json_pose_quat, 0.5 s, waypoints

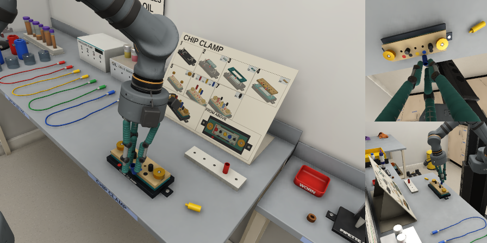R 222 -330 70, -9 20 -98, -56 -82 -12, 18. Base. Camera -195 -233 502, 72 -39 -57, -40 -91 10
{"arm": {"position": [0.222, -0.330, 0.070], "rotation": [0.084, -0.950, 0.291, 0.072], "gripper": 0.018}, "base": [0.000, 0.000, 0.000]}

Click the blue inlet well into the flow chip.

{"arm": {"position": [0.223, -0.334, 0.073], "rotation": [0.005, -0.956, 0.293, 0.000], "gripper": 0.014}}
